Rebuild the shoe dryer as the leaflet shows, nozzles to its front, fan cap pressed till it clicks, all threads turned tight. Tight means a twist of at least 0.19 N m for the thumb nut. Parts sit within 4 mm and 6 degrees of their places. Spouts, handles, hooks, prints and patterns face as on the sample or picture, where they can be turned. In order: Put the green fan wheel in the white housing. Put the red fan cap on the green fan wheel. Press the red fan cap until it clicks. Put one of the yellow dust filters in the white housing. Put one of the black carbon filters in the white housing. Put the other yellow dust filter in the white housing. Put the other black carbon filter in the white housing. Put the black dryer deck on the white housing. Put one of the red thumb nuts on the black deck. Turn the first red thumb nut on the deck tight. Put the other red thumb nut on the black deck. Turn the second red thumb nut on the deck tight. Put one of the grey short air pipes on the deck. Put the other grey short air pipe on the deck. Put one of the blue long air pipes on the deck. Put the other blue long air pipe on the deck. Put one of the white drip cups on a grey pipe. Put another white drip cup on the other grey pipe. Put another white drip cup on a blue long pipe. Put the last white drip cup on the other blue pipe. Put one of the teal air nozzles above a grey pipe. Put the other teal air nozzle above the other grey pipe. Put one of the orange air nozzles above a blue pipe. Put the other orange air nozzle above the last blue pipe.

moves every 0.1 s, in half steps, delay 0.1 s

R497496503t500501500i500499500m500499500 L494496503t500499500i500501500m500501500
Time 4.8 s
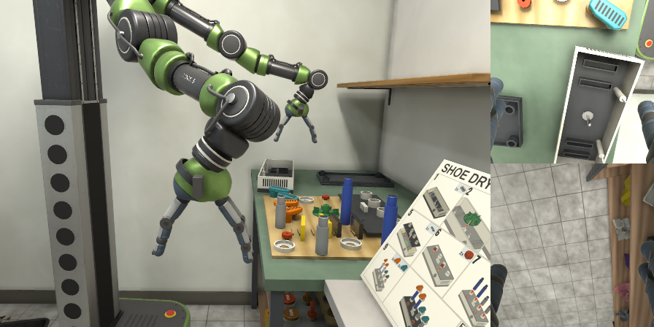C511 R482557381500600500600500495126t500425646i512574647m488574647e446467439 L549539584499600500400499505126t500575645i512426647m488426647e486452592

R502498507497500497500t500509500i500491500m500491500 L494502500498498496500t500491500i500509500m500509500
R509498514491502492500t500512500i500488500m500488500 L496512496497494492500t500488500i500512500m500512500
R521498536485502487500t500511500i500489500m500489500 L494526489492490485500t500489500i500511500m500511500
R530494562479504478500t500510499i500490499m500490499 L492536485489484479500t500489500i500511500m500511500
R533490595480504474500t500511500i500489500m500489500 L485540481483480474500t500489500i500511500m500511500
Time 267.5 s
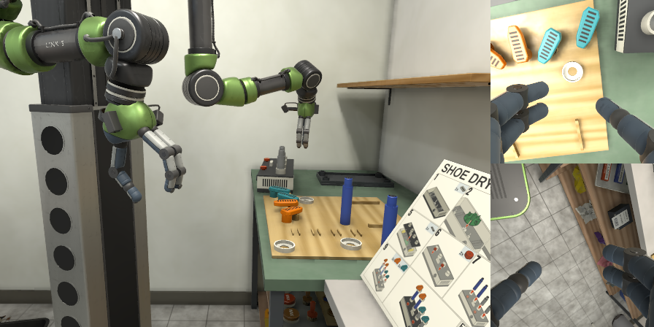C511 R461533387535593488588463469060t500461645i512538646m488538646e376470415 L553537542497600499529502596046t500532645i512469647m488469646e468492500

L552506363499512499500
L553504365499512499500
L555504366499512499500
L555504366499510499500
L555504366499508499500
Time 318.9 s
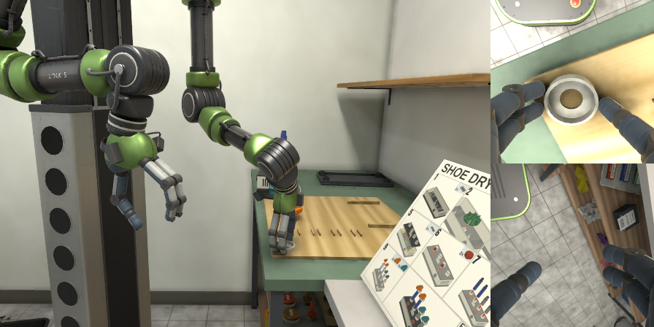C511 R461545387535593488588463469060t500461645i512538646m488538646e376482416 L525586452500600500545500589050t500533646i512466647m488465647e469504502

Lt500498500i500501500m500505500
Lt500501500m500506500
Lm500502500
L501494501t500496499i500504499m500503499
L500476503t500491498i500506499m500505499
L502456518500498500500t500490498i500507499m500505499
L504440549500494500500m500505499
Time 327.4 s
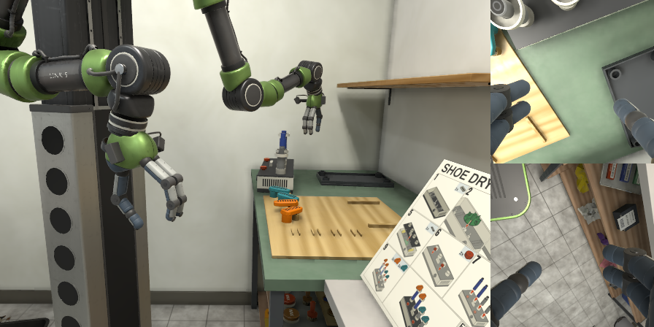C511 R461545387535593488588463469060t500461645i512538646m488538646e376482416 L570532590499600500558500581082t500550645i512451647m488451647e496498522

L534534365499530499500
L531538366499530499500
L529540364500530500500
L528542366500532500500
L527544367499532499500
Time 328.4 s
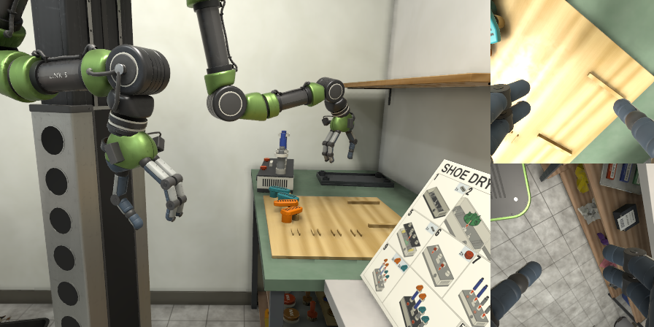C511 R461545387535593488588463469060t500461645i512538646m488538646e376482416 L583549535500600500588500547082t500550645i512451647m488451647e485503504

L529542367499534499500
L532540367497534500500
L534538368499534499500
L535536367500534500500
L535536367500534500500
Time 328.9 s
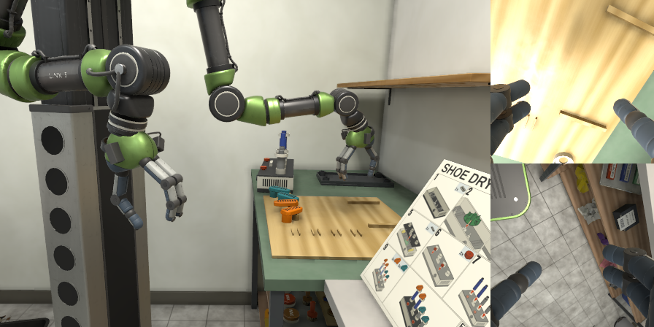C511 R461545387535593488588463469060t500461645i512538646m488538646e376482416 L590558508500600500597500524082t500550645i512451647m488451647e486502501

L538534367499534499500
L539532368499532499500
L539532368499532499500
L539532368499530499500
L539532368499528499500
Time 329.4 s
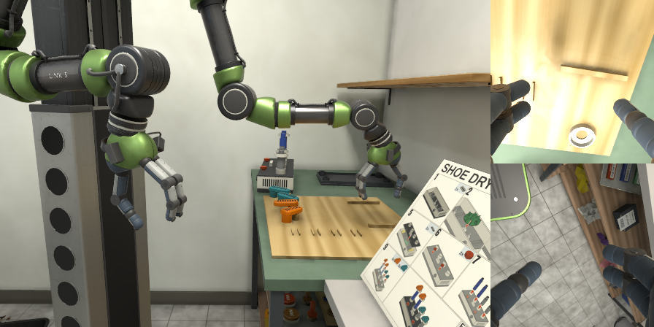C511 R461545387535593488588463469060t500461645i512538646m488538646e376482416 L598565481500600501600500501082t500550645i512451647m488451647e496500496

L541534369499526499500
L538538375499526499500
L533542390499522499500
L522546423499516499500
L511544456
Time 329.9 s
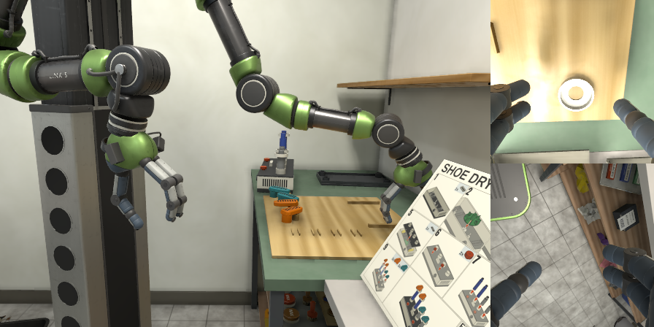C511 R462545386535593488588463469060t500461645i512538646m488538646e376482416 L606574456500600500599500484082t500550645i512451647m488451647e510494486

L502530483
L498516496
hold
hold
L499498501
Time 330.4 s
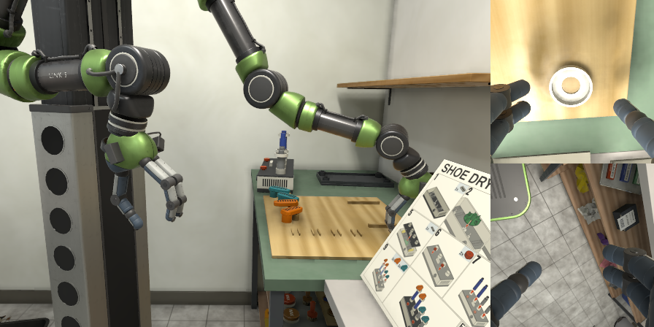C511 R461545387535593488588463469060t500461645i512538646m488538646e376482416 L606578454501600500599499483082t500550645i512451647m488451647e513492485

hold
L499506501t500494501i500504500m500504500
L499520504
L499532504t500495500i500505500m500504500
L497540503t500496500i500505500m500504500
L499536501t500496500i500505500m500504500
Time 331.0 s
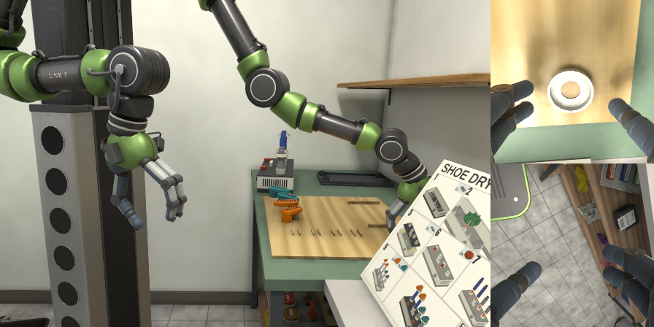C511 R461545387535593488588463469060t500461645i512538646m488538646e376482416 L606583454501600500599499483071t500544646i512456647m488455647e515491484

L500526500499500501500t500495500i500505500m500505500
L497516500t500495500i500505500m500505500
Lt500495500i500505500m500505500
L497502500t500495500i500505500m500505500
Lt500495500i500505500m500505500
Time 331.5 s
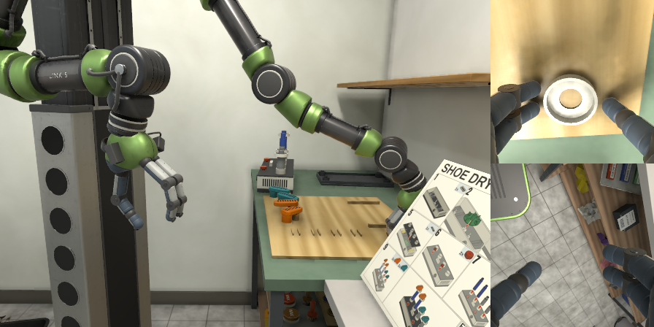C511 R461545387535593488588463469060t500461645i512538646m488538646e376482416 L607586454500600499599500483059t500538646i512462647m488461647e518489483

Lt500495500i500505500m500505500
L499500501t500495500i500505500m500505500
Lt500494500i500505500m500505500
Lt500494500i500505500m500506500
Lt500500499i500501500m500501500
L499502501t500496499i500503499m500503499
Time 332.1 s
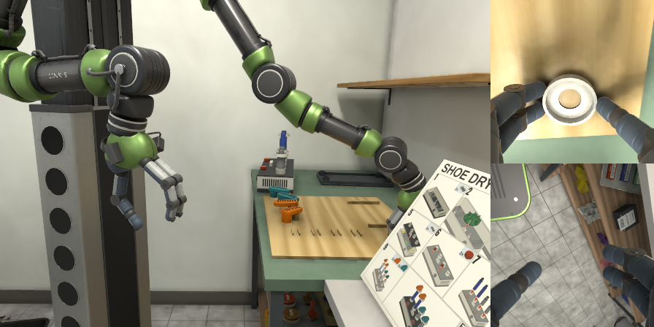C511 R461545387535593488588463469060t500461645i512538646m488538646e376482416 L606586454500600499599500483048t500531646i512467647m488467647e518489483

L499492501t500492498i500505499m500506499
L499476501t500490498i500507499m500507499
L492456517501496499500m500507499
L481442545501490499500t500492498
L468438579500484500500
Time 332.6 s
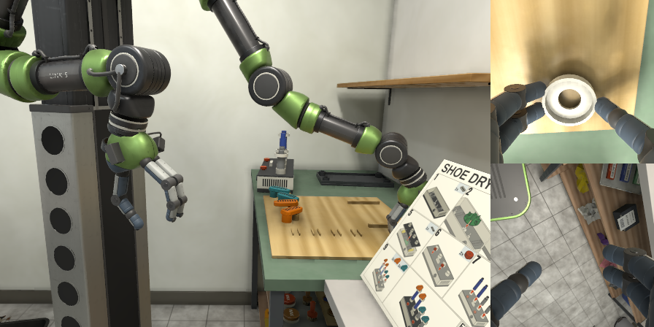C511 R462545387535593488588463469060t500461645i512538646m488538646e376482416 L606583455500600500599500484046t500530645i512467647m488467647e516490484

L459442604500478500500
L456448619500474500500
L453454625500470500500
L453458628500468500500
L452460630501468501500
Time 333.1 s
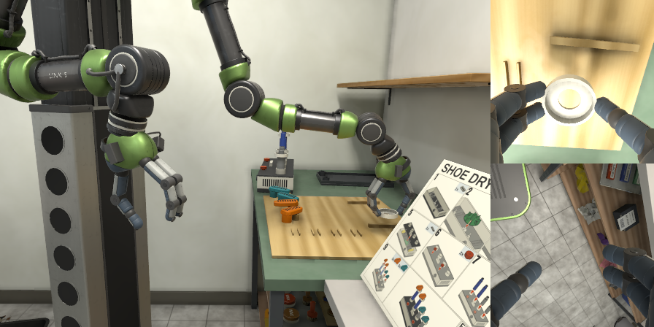C511 R461545387535593488588463469060t500461645i512538646m488538646e376482416 L597571480501600499600499503046t500530645i512467647m488467647e496500496

L451460628501466501500
L451458628501466501500
L452456627500464500500
L453454625500464500500
L453454625501462501500
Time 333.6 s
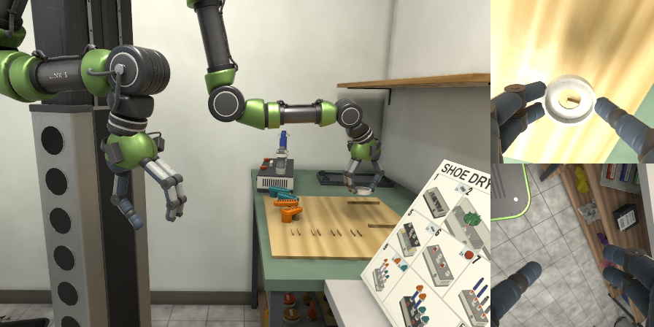C511 R461545387535593488588463469060t500461645i512538646m488538646e376482416 L589563504500600499597500525046t500530645i512467647m488467647e486503500

L453452625501462501500
L453450625503462500500
L453448625503462500500
L455446624501462501500
L453446622501462501500
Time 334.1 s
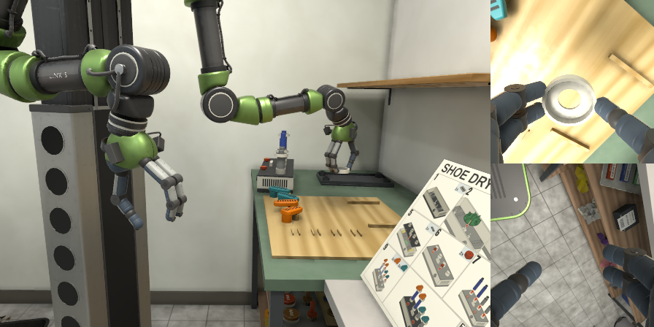C511 R461545387535593488588463469060t500461645i512538646m488538646e376482416 L578552533501600500585500553046t500530645i512467647m488467647e479503503

L453446622501462501500
L453446622501462501500
L455446624501462501500
L455450624501462501500
L453454625501462501500
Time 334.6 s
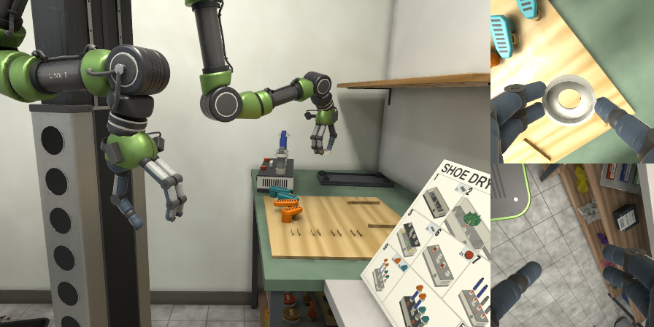C511 R461545387535593488588463469060t500461645i512538646m488538646e376482416 L569541558500600499568500574046t500530645i512467647m488467647e482503507

L452458627501462501500
L452460630500462500500
L452464630500462500500
L452466630503464500500
L451470628503466500500
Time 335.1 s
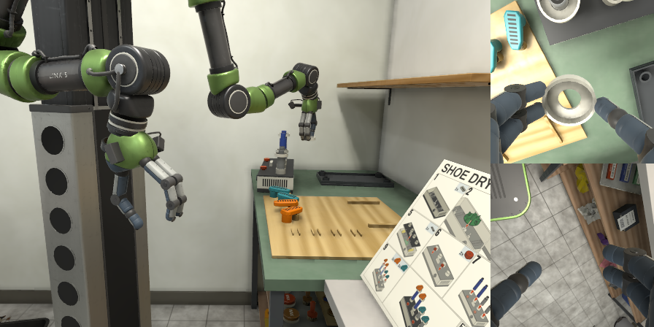C511 R461545387535593488588463469060t500461645i512538646m488538646e376482416 L559533585501600499545500589046t500530645i512467647m488467647e488501516

L451474628501466501500
L451478631501466501500
L451480631501468501500
L451482631501470501500
L451488628501472499500
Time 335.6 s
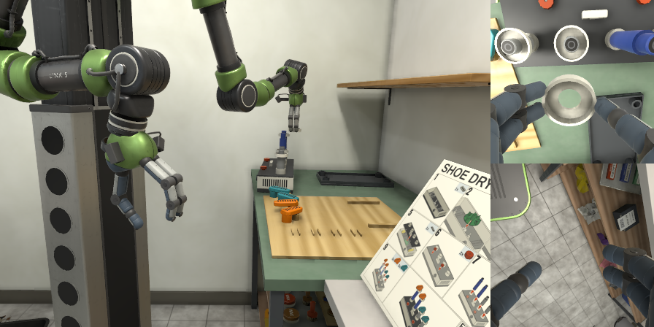C511 R461545387535593488588463469060t500461645i512538646m488538646e376482416 L550529610500600500525500597046t500530645i512467647m488467647e493497527

L453494622501474499500
L462508598503478500500
L476522562501486501500
L487528526
L496520507
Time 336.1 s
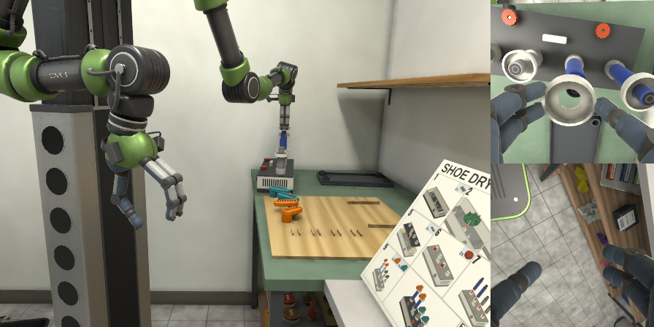C511 R461545387535593488588463469060t500461645i512538646m488538646e376482416 L543531631500600499510501600046t500530645i512467647m488467647e496490541

L499508499
hold
L499500499501500499500
L499498499
hold
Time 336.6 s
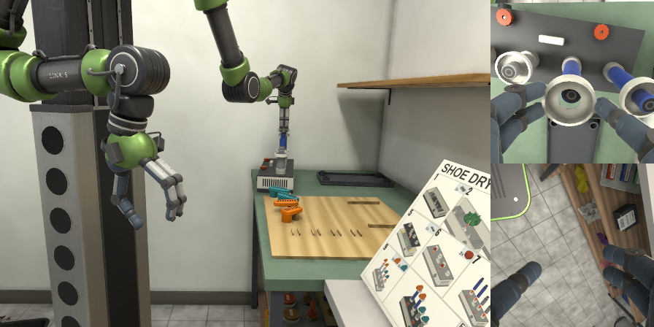C511 R461545387535593488588463469060t500461645i512538646m488538646e376482416 L543533631500600500510500600046t500530645i512467647m488467647e495491541

L499498499
L499502499497500500500
L499506501
L500506503497500500500
L499506501
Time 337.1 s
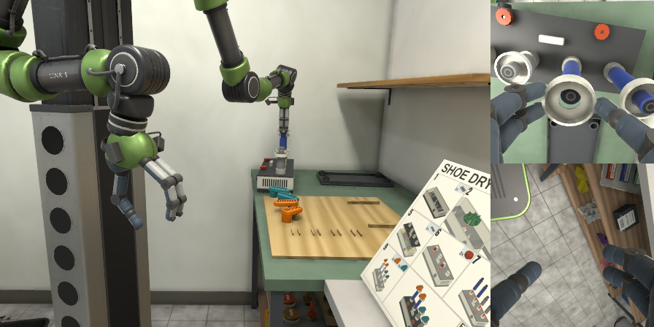C511 R461545387535593488588463469060t500461645i512538646m488538646e376482416 L542533631500600499509501600046t500530645i512467647m488467647e496490542

L500506500
L499510499
L500518497
L500526497
L500530497
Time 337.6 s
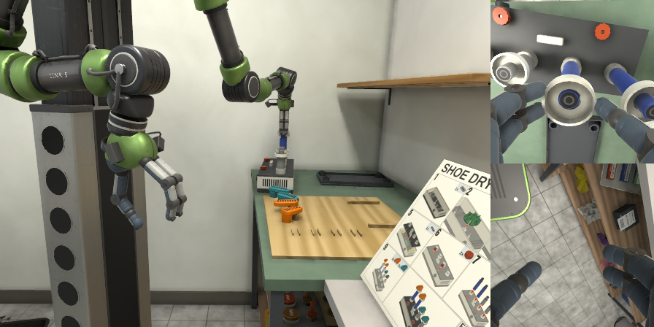C511 R461545387535593488588463469060t500461645i512538646m488538646e376482416 L543537632500600499510501600046t500530645i512467647m488467647e496490542

L499530499
L499520499
L497510497
hold
hold
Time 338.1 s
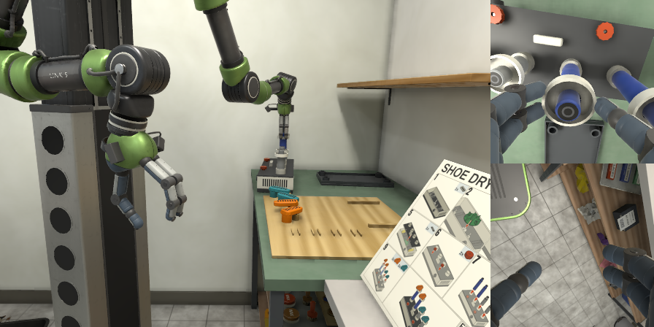C511 R461545387535593488588463469060t500461645i512538646m488538646e376482416 L543541632500600499509501600046t500530645i512467647m488467647e495491542

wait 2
Lt500497499i500504499m500504499
L500498500t500501500i500500501m500501500
Lt500501500i500498500m500498500
L500494500t500502500i500497500m500497500
L500480497t500503500i500496500m500496500
L501460496t500509500i500494500m500493500
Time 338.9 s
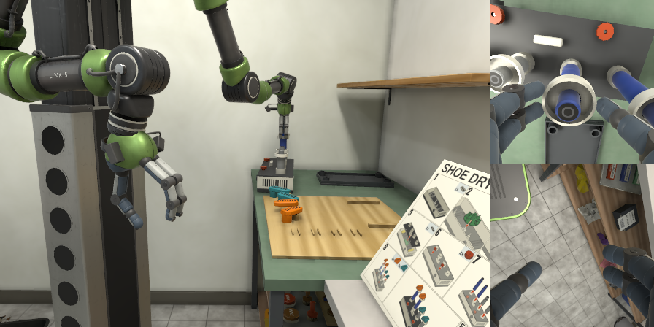C511 R461545387535593488588463469060t500461645i512538646m488538646e376482416 L543540632500600499509501600051t500533645i512464647m488464647e495490542

L509436481500496500500t500508500i500496500m500496500
L524426462500492500500
L544444432499486501500
L561476404499482501500
L570506385499478501500
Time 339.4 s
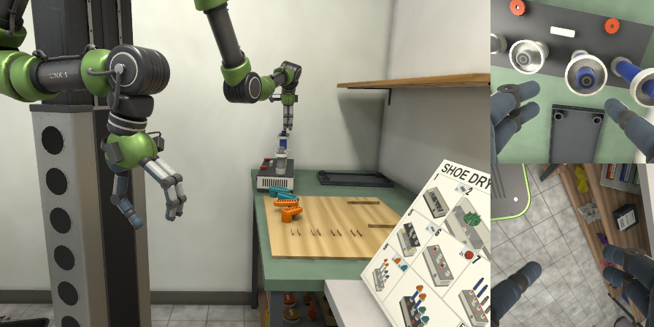C511 R461545387535593488588463469060t500461645i512538646m488538646e376482416 L548529623500600498503502600063t500540645i512461647m488460647e498491538

L571524378499476501500
L559536373499474501500
L547542372500474503500
L528546369500474503500
L514550366500474500500
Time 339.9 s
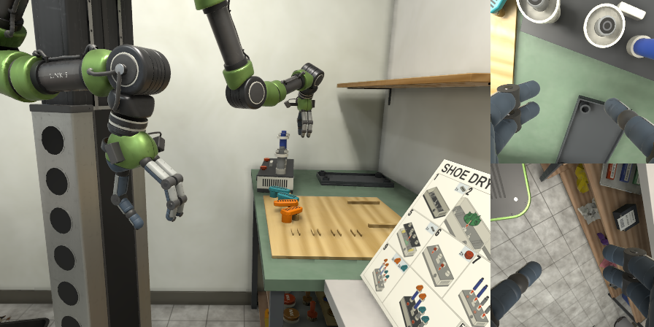C511 R461545387535593488588463469060t500461645i512538646m488538646e376482416 L560535600499600498487501599063t500541645i512460647m488460647e499495528

L501552365500474500500
L494554364500474500500
L493554366500474500500
L494554364500476500500
L498552366500478500500
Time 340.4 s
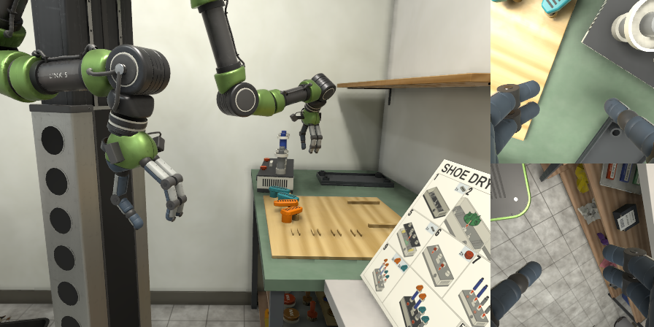C511 R461545387535593488588463469060t500461645i512538646m488538646e376482415 L560548569499600499467501594063t500541645i512460647m488460647e491501512

L504552365500480500500
L508552367500482500500
L512554368501484499500
L514558375501488499500
L512562389501490499500
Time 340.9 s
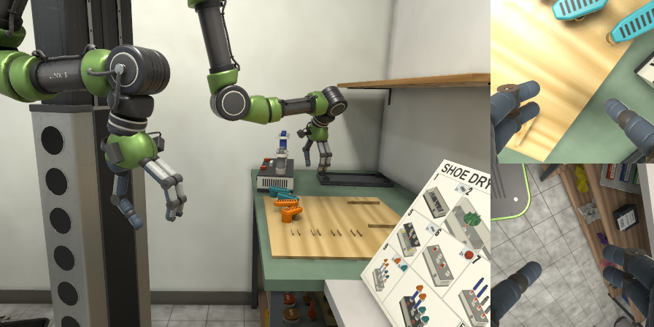C511 R461545387535593488588463469060t500461645i512538646m488538646e376482416 L563559542500600501455499589063t500541645i512460647m488460647e487502505

L508562423
L505554459499496499500
L501536484
L500518497
hold
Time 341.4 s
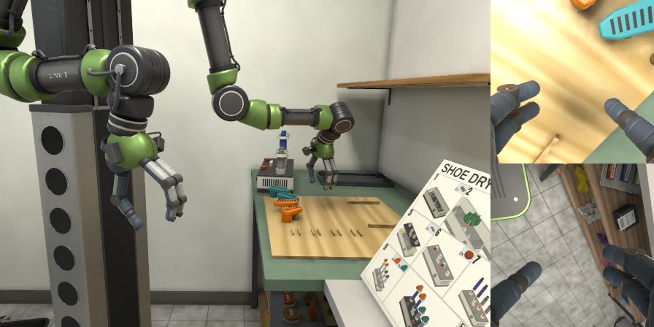C511 R461545387535593488588463469060t500461645i512538646m488538646e376482416 L564569532500600501452499588063t500541645i512460647m488460647e488502503

hold
hold
hold
B498503498
B493510495
B487518491
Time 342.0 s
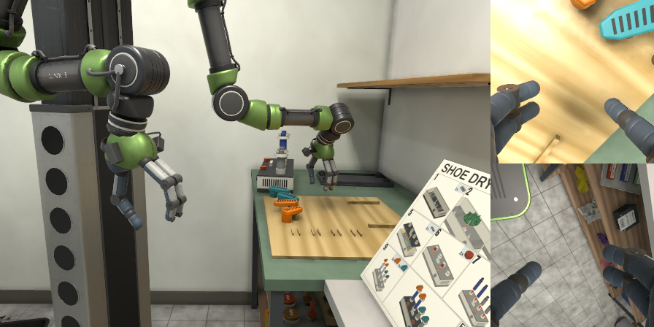C511 R461546387535593488588463469060t500461645i512538646m488538646e375482418 L564569532500600501453499588063t500541645i512460647m488460647e487502505

B482525487
B478532484
B474539481
B470545478
B467549475
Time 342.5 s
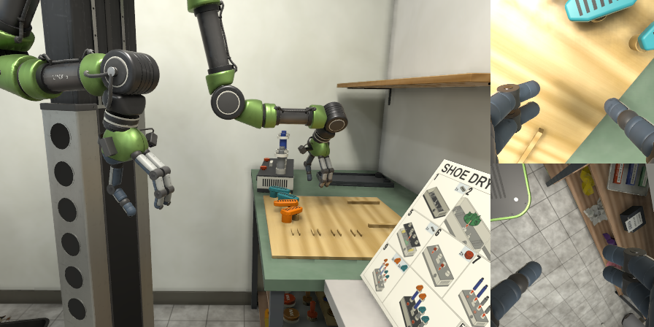C511 R451545407534593486585463463060t500461645i512538646m488538646e368482442 L563569545500600501458500591063t500541645i512460647m488460647e485502522

B465553473
B463557472
B461559470
B459561469
B459561469
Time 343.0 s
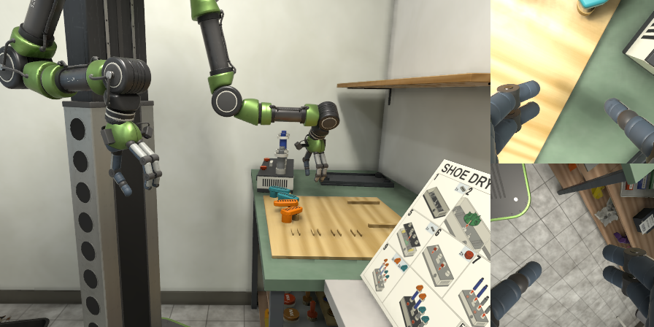C511 R438545440532593482581463455060t500461645i512538646m488538646e359482483 L564569566500600500468500595063t500541645i512460647m488460647e484502550

B459561470
B461559471
B462557471
B464554473
B467550475
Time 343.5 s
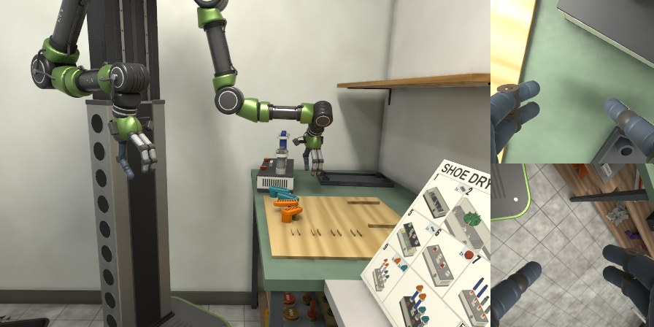C511 R429545476530593478576463446060t500461645i512538646m488538646e354482526 L567569587500600500478500598063t500541645i512460647m488460647e486502580

B470545478
B474539480
B478532483
B483525487
B487518491
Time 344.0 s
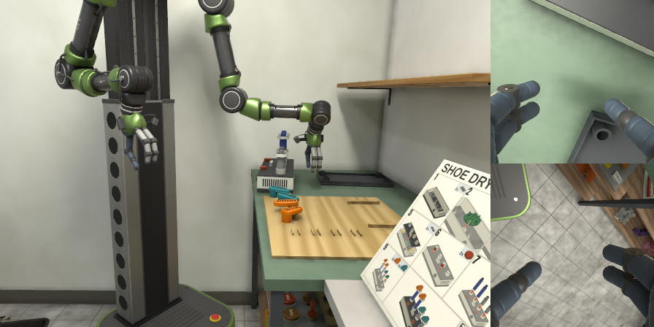C511 R425545497529593476572463442060t500461645i512538646m488538646e354482551 L570569600500600500485500599063t500541645i512460647m488460647e488502596

B492511495
hold
hold
hold
hold
